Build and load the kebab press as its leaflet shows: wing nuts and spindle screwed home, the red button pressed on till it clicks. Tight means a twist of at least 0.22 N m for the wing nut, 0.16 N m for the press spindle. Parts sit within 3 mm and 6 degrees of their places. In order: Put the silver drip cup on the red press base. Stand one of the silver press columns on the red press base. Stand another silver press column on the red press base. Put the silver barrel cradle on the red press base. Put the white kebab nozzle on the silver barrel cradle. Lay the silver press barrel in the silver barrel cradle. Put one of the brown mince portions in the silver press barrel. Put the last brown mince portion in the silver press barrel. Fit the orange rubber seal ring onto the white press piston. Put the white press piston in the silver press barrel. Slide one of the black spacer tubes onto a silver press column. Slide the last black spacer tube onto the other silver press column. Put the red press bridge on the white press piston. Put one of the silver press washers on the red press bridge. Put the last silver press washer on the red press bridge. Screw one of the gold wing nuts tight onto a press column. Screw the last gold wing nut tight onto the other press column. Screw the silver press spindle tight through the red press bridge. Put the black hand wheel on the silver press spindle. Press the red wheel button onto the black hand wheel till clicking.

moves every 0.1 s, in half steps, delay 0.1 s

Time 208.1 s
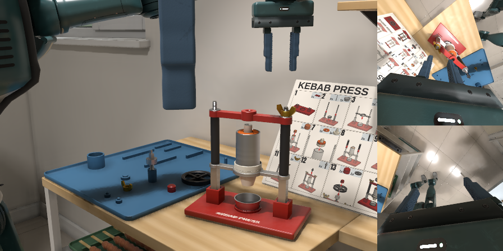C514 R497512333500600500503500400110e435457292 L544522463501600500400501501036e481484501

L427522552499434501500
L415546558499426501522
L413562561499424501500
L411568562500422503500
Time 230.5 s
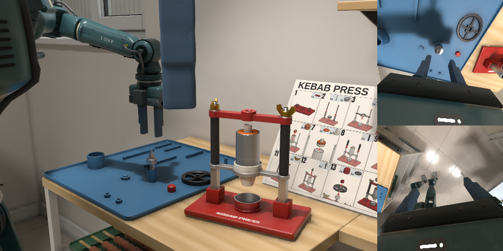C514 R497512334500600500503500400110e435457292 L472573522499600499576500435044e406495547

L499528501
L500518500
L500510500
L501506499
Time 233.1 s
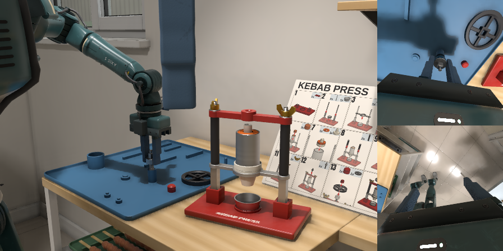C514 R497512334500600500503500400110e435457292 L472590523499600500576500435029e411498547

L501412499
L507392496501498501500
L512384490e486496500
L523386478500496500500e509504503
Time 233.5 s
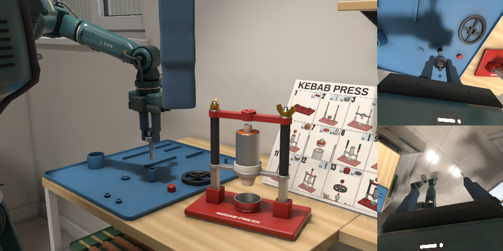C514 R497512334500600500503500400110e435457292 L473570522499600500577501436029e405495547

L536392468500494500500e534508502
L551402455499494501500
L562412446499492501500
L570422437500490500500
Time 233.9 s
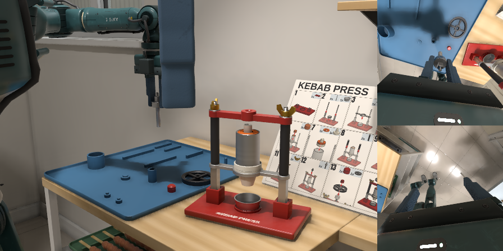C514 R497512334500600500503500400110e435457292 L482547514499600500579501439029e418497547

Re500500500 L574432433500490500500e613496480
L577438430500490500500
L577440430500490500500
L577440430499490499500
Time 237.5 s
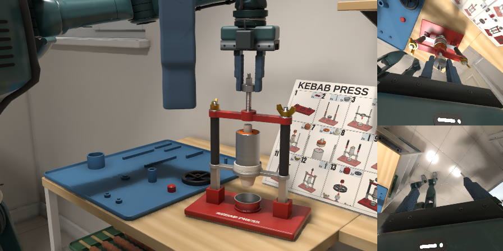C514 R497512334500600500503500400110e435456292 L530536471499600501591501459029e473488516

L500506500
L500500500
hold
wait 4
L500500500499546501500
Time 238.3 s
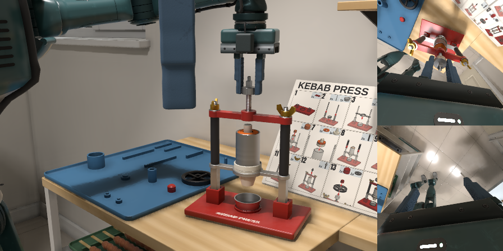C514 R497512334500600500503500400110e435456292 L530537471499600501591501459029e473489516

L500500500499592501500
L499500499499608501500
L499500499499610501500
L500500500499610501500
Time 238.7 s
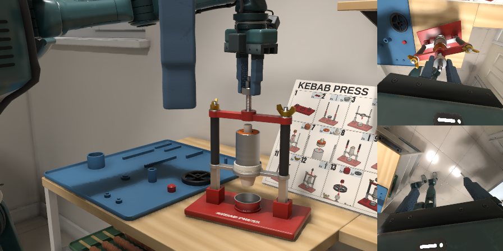C514 R497512334500600500503500400110e435456292 L530537471499600500547501412029e473489516

L499500501497610500500
L500500500497610500500
L499500499497610500500
L499500499497610500500
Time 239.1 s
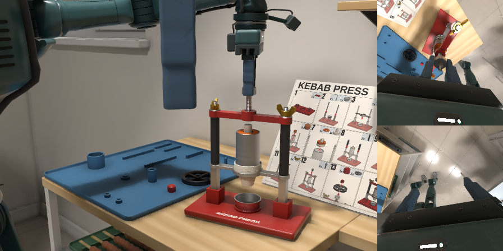C514 R497512334500600500503500400110e435456292 L530537471499600500466500406029e473491516

L499500501499610501500e500498500
L499500501499610501500
L499500501499610501500
L499500499499610501500
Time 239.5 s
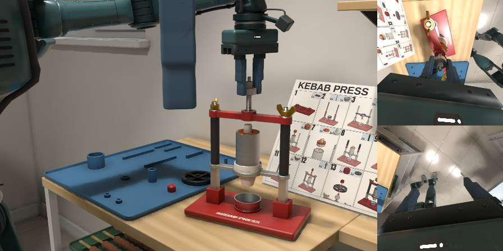C514 R497512333500600500503500400110e435456292 L530537471499600500408499461029e473491517

L499500499499610501500
L499500499499612501500
L499500501499610501500
L499500501499610501500
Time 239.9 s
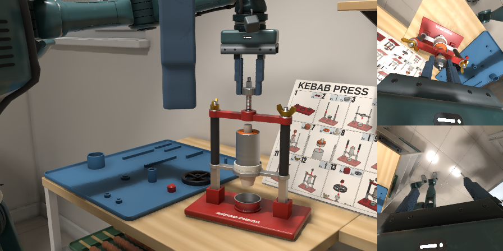C514 R497512334500600500503500400110e435456292 L530537471499600500409499542029e473492517

L499500501499610501500e500498500
L500500500499610499500
L500500500499610499500
L499500499499610499500
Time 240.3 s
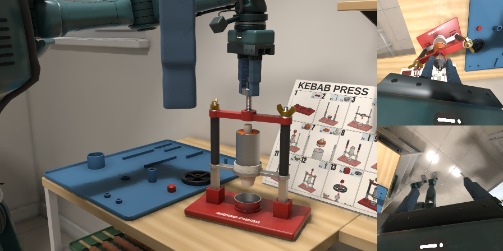C514 R497512333500600500503500400110e435456291 L530537471499600500480500598029e473492517

L499500499499604499514
L500500500500566500509
hold
L500500500
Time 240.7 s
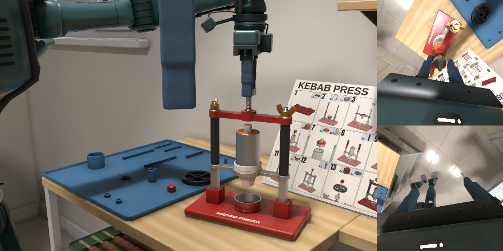C514 R497512334500600500503500400110e435456291 L530537471499600500530500595038e473492517

L500500500499492499500
L500500500500454500500
L500500500499412501500
L500500500500394500500e500494500
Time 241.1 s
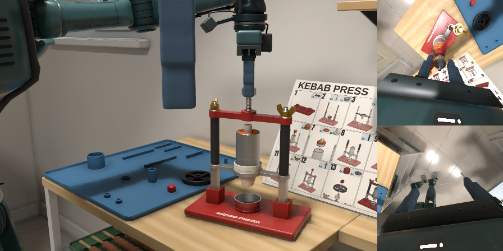C514 R497512334500600500503500400110e435456291 L530537471499600500506500600038e473493517

L500500500500390500500
L500500500500390500500
L500500500499390501500
L500500500500390500500
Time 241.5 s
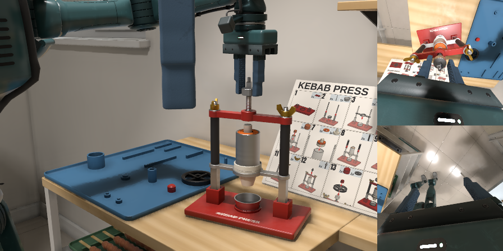C514 R497512334500600500503500400110e435456291 L530537471499600500430500572038e473492517

L500500500501390501500e497492500
L500500500501390501500
L500498500500390500500
L500498500500392500500
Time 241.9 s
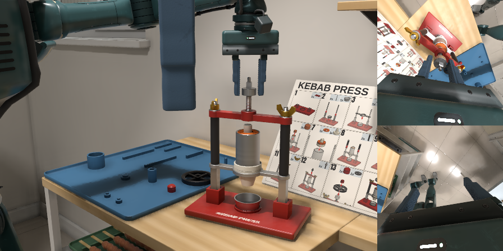C514 R497512333500600500503500400110e435458292 L530537471499600500400499497038e473491517

L500500500500390500500
L499502499500390500500
L500502500500392500500
L500500500500390500500
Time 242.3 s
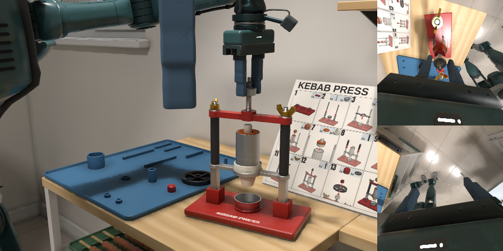C514 R497512333500600500503500400110e435457292 L530537471499600500435499424038e472491517

L500500500499390501500
L500500500499390501500
L500500500501390501500e501490499
L500500500501390501500
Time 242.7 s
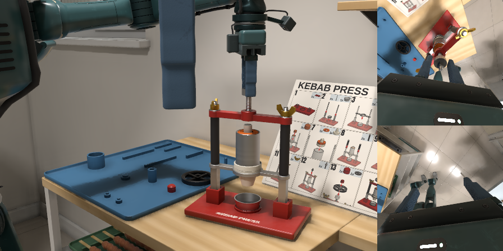C514 R497512334500600500503500400110e435457292 L530537471499600499512499401038e472491517

L501500499500390500500
L500502500501388501500
L500500500501390501500
L500500500500392500500
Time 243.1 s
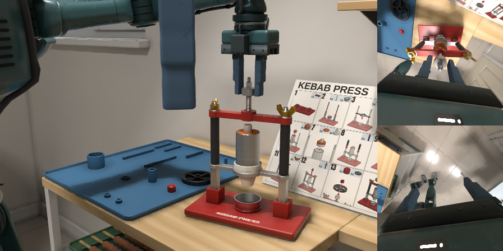C514 R497512334500600500503500400110e435456292 L530537471499600500582501443038e472490517

L500500500500390500500
L500500500500390500500e501492499
L500500500501398501482
L500498500500436500500
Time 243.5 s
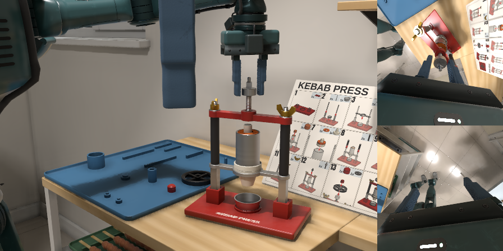C514 R497512334500600500503500400110e435456292 L530538471499600500598501521038e472489517

L500500500500476500500
hold
hold
hold
L499500501500548500500
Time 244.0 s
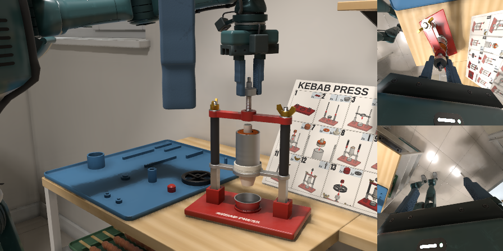C514 R497512334500600500503500400110e435456291 L530538471499600500592501540029e472489517

L499500501500594500500
L500500500500608500500
L500500500500610500500
L500500500499610499500
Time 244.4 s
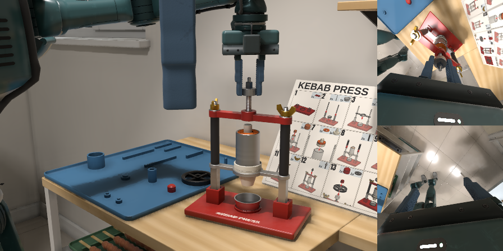C514 R497512333500600500503500400110e435456291 L530538471499600500599501486029e472489517

L500500500499612499500
L500500500499610499500
L500500500499610499500
L500500500499612499500e500498500
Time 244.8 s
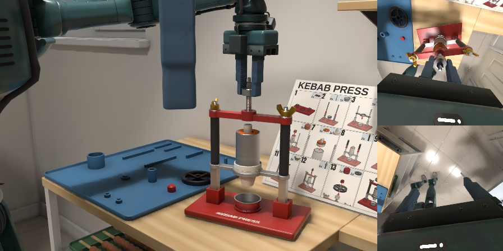C514 R497512333500600500503500400110e435456291 L530538471499600500556500417029e473490517

L499500499499610499500
L499500499499608499500
L500500500499610499500
L500500500497610500500
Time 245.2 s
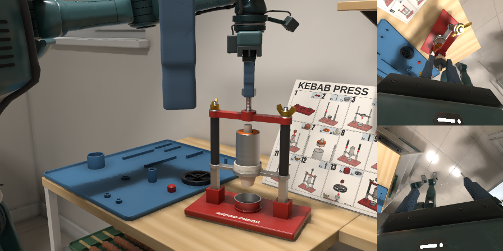C514 R497512334500600500503500400110e435456292 L530538471499600500466500406029e473491517

L500500500497610500500
L500500500499612499500
L499500499500610500500
L500500500500610500500
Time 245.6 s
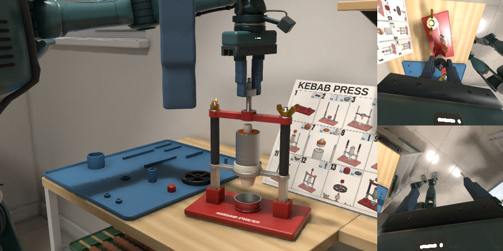C514 R497512334500600500503500400110e435456292 L530538471499600500407499463029e473492517

L500500500500610500500e500498500
L500500500500610500500
L500500500500612500500
L500500500500610500500
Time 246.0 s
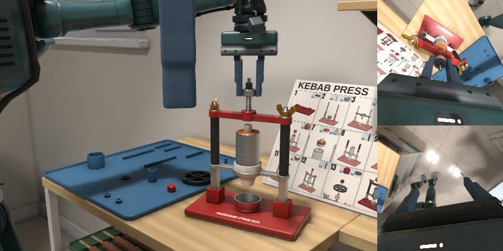C514 R497512334500600500503500400110e435456292 L530538471499600500406499533029e473492517

L500500500499610499500
L500500500499612499500
L500500500499610499500
L500500500499610499500
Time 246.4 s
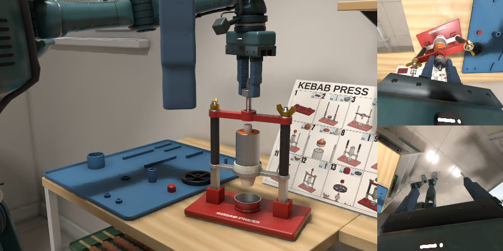C514 R497512333500600500503500400110e435456291 L530538471499600500472500596029e473493517

L500500500499602499515
L499500499500564500509
L499500499500522500500
L500500500
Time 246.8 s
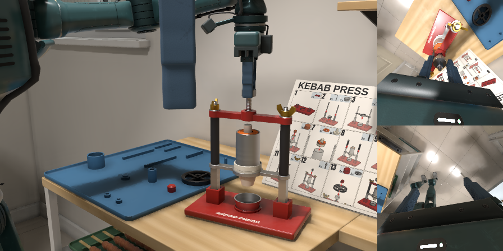C514 R497512334500600500503500400110e435456291 L530538471499600500529501596038e473493517

L500500503500492500500
L499500501500454500500e499494501
L500500500500412500500
L501500499500394500500
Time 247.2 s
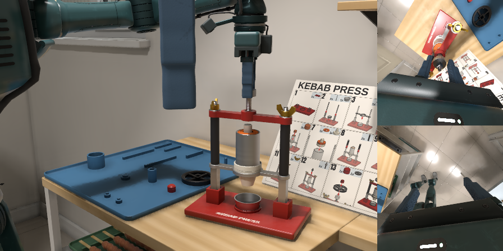C514 R497512334500600500503500400110e435456291 L530538471499600500516500599038e473493517

L501500499500390500500
L500500500500390500500
L500498500500390500500e500494500
L500500500500390500500
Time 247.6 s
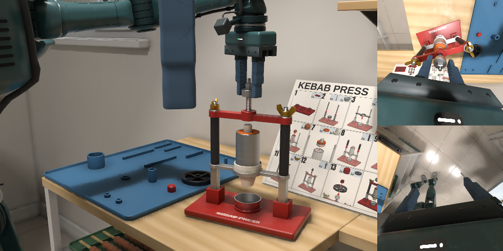C514 R497512334500600500503500400110e435456292 L530538471499600500431500573038e473492517

L500500500500390500500
L499502501499390501500
L500500500499390501500
L500500500500390500500e500494500
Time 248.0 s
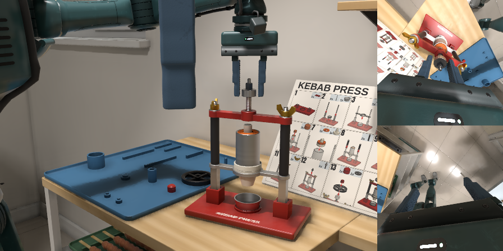C514 R497512333500600500503500400110e435456291 L530538471499600499400499509038e473492517

L500498500500390500500
L500498500500390500500
L500500500501390501500
L500502500501390501500
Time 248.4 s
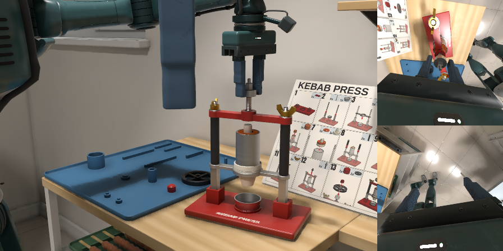C514 R497512333500600500503500400110e435456291 L530538471499600499427499432038e472491517

L500500500500390500500e500496500
L500500500500390500500
L500500500500390500500
L500500500500390500500
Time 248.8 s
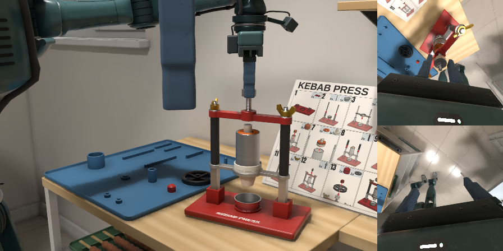C514 R497512333500600500503500400110e435456291 L530538471499600499501499400038e472491517

L500500500500390500500e500494500
L500500500500390500500
L500498500500390500500
L500500500500390503500
